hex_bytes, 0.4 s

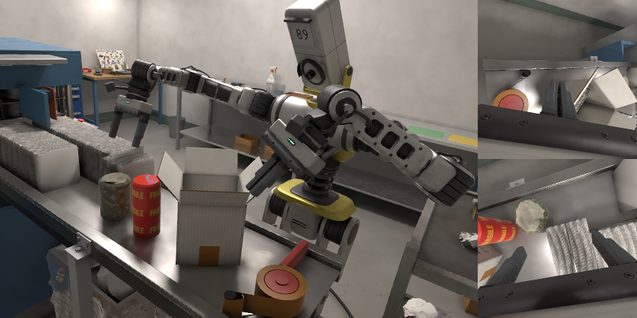R -314 334 966, -22 93 -30, -79 1 62, 107. L 56 265 558, -61 79 -8, -56 -36 75, 3. Base. Camera 541, 3 36 93, 100 -10 0

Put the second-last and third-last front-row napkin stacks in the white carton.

7F98BD85480981579A080800800800800800800F0D800800800
